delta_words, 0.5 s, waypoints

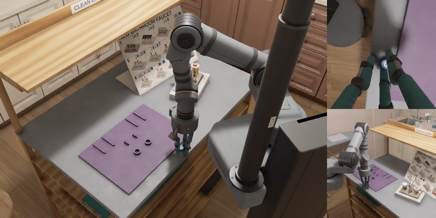R 83 1054 860, 0 100 0, -98 0 -19, 26. Base. Camera 1072, 0 70 72, 100 0 0

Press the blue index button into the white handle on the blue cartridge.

R right 1 up 37 away 7 cw 2 close 12 B500500500
